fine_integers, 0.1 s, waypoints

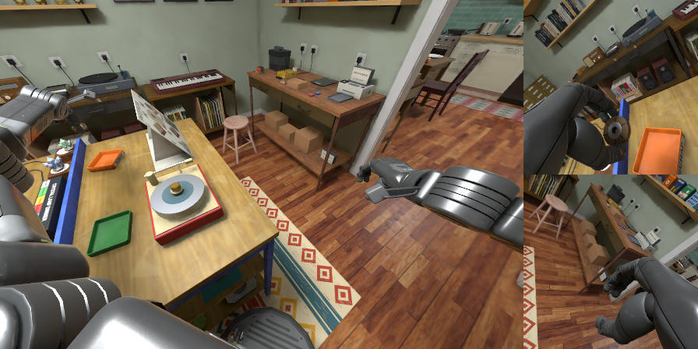R 464 -130 188, 29 6 -95, 90 32 30, 36, tips 15 21 124, 24 72 125, 6 73 125, -10 40 66, -21 39 60. L 406 896 220, 17 35 -92, -35 -85 -39, 38, tips 15 -20 124, 24 -73 125, 6 -73 125, -10 -43 56, -22 -42 51. Base. Camera 79 20 540, 67 26 -70, 34 -94 -2
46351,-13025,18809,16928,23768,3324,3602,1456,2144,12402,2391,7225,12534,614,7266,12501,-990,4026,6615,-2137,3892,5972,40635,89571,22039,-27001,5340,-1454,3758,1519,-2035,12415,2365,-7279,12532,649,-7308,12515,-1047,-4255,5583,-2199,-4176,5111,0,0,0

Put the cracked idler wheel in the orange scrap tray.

46455,-13094,14063,17003,23651,3294,3700,1468,2120,12404,2387,7219,12536,689,7352,12593,-993,4025,6564,-2071,3882,5904,40697,89565,17434,-26930,5412,-1565,2384,1587,-3258,12207,2287,-6575,12416,645,-6707,12303,-975,-4208,5629,-2126,-4085,5179,17,14,-9
